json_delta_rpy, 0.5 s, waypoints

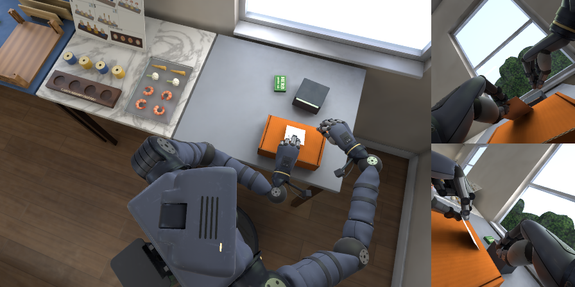R 629 16 978, 10 63 -77, 12 76 64, 0, tips 15 42 124, 22 51 126, 4 51 125, -12 51 122, -28 53 109. L 516 49 986, 72 44 -54, -46 -28 -84, 0, tips 15 -42 123, 23 -52 125, 6 -53 124, -10 -43 56, -22 -42 51. Base. Camera 94 -93 2010, 17 31 -94, 77 -64 -7

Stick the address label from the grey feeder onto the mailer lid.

{"right": {"position": {"x": -1.1, "y": 2.0, "z": -0.1}, "rotation": {"roll": 0.1, "pitch": 0.0, "yaw": -0.1}, "thumb": {"thumb_x": 0.0, "thumb_y": 2.4, "thumb_z": -0.7}, "index": {"index_x": -0.9, "index_y": -3.4, "index_z": -1.1}, "middle": {"middle_x": 0.1, "middle_y": -0.9, "middle_z": 0.2}, "ring": {"ring_x": 0.0, "ring_y": 0.5, "ring_z": 0.0}, "little": {"little_x": 0.1, "little_y": 0.0, "little_z": 0.0}}, "left": {"position": {"x": -5.9, "y": -4.4, "z": -21.7}, "rotation": {"roll": 1.2, "pitch": -1.7, "yaw": 0.0}, "thumb": {"thumb_x": 2.6, "thumb_y": -15.6, "thumb_z": -6.5}, "index": {"index_x": -1.6, "index_y": 10.0, "index_z": -4.3}, "middle": {"middle_x": -0.9, "middle_y": 8.9, "middle_z": -5.0}, "ring": {"ring_x": -0.3, "ring_y": 0.4, "ring_z": -0.5}, "little": {"little_x": 0.7, "little_y": 0.9, "little_z": 0.8}}}
